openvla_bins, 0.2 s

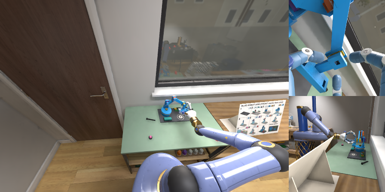R 368 92 875, -9 -59 80, 85 -46 -24, 50, tips 0 -33 134, 29 16 134, -29 16 134. Base. Camera 1623, 0 -75 -66

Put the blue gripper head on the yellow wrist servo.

129 137 117 128 128 128 89 128 128 128 128 128 128 128 128 128 128 128 128
